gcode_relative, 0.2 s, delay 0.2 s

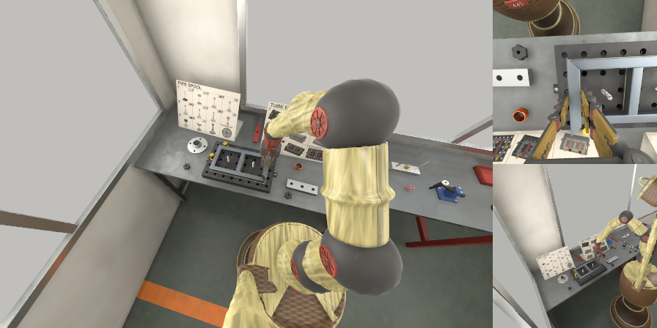R 486 114 107, -1 0 -100, 18 98 -1, 24. Base. Camera 43 198 891, 49 3 -87, 7 -100 0

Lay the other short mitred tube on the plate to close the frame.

G91 G1 X0.0 Y0.0 Z0.0 A0.0 B0.0 C0.0 S12.7
